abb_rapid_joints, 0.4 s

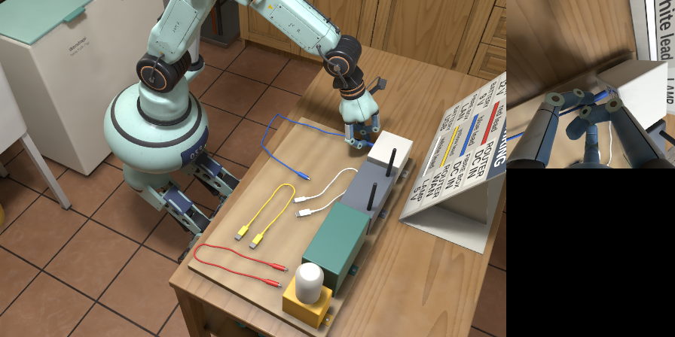R joints -7 13 99 -3 35 59, 553 66 912, 37 4 -93, 60 -77 21, 10, tips 0 -2 138, -18 -10 95, -13 10 138. Torso joints 132. Base. Camera 767 -814 1825, -35 55 -76, 86 51 -3
MoveAbsJ [-7.0,12.8,98.5,-2.9,35.3,58.7], vmax, fine, tool0;
g_MoveTo 9.9;
Set_thumb [0.0,-1.9,137.9];
Set_index [-17.6,-10.0,95.1];
Set_middle [-13.0,10.3,137.5];
Set_torso [131.8];
Set_base [0.0,0.0,0.0];

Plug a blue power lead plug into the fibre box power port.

MoveAbsJ [-7.0,13.0,98.2,-2.9,35.2,58.6], vmax, fine, tool0;
g_MoveTo 22.4;
Set_thumb [0.0,-14.0,139.8];
Set_index [-17.6,-10.1,94.8];
Set_middle [-18.9,11.2,141.2];
